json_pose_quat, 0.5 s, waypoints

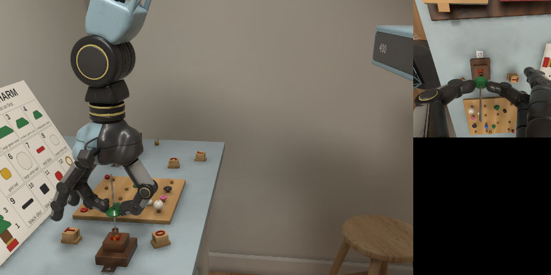R 683 100 894, 2 0 -100, 98 -18 2, 21, tips 0 -26 158, 30 97 175, 0 18 160, -30 97 175. Base. Camera 482 778 1261, 4 -95 -31, -100 -4 0
{"arm": {"position": [0.683, 0.100, 0.894], "rotation": [0.007, 0.769, 0.639, 0.006], "gripper": 0.021, "thumb": [0.000, -0.026, 0.158], "index": [0.030, 0.097, 0.175], "middle": [0.000, 0.018, 0.160], "ring": [-0.030, 0.097, 0.175]}, "base": [0.000, 0.000, 0.000]}

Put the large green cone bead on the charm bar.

{"arm": {"position": [0.683, 0.100, 0.875], "rotation": [0.007, 0.769, 0.639, 0.008], "gripper": 0.023, "thumb": [0.000, -0.027, 0.158], "middle": [0.000, 0.019, 0.160]}}
